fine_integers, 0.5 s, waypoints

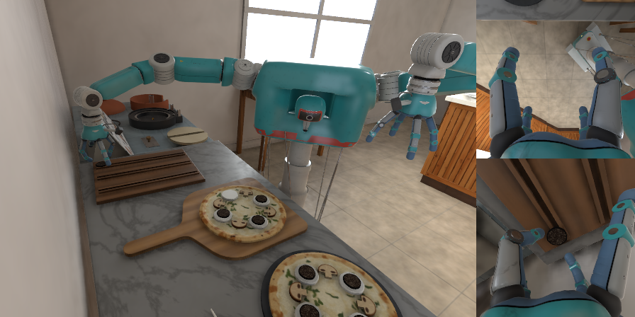R 401 -714 914, 0 0 -100, 83 -56 0, 49, tips 0 -31 123, 97 0 108, 0 31 123, -93 0 111. L 435 216 1137, 0 0 -100, 0 -100 0, 126, tips 0 73 123, 73 0 123, 0 -73 123, -73 0 123. Base. Camera 1115 -53 1375, -87 -18 -46, -23 97 6
40119,-71425,91445,-27713,-14782,-39,4885,0,-3132,12286,9655,0,10828,0,3093,12315,-9313,0,11130,43511,21634,113727,31413,-2,-28,12610,0,7273,12311,7279,0,12309,0,-7278,12309,-7280,0,12308,0,0,0

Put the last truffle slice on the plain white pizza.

40203,-71389,88837,-27764,-14698,-50,4942,0,-3130,12291,9659,0,10850,0,3128,12323,-9492,0,10947,43500,21644,113732,31413,-1,-16,12610,0,7273,12311,7279,0,12308,0,-7278,12309,-7280,0,12308,30,-4,4
